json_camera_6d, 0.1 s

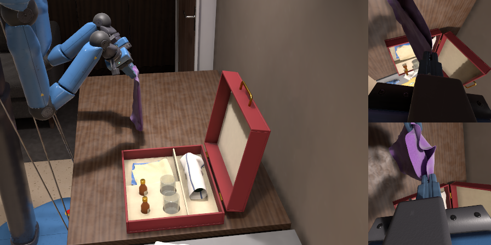R -210 -196 1886, 45 47 76, 84 -52 -18, 2. L -226 -236 1985, 53 83 13, 84 -51 -17, 3. Base. Camera 1172, 1 -85 -53
{"right": {"position": [-0.210, -0.196, 1.886], "rotation": [-0.311, -0.719, 0.622, 0.838, -0.516, -0.176], "gripper": 0.002}, "left": {"position": [-0.226, -0.236, 1.985], "rotation": [0.078, -0.203, 0.976, 0.842, -0.511, -0.174], "gripper": 0.003}, "base": [0.000, 0.000, 0.000]}

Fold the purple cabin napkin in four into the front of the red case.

{"right": {"position": [-0.209, -0.195, 1.867], "rotation": [-0.310, -0.708, 0.635, 0.826, -0.531, -0.188], "gripper": 0.000}, "left": {"position": [-0.224, -0.234, 1.967], "rotation": [0.095, -0.196, 0.976, 0.831, -0.524, -0.186], "gripper": 0.000}, "base": [0.000, 0.000, 0.000]}
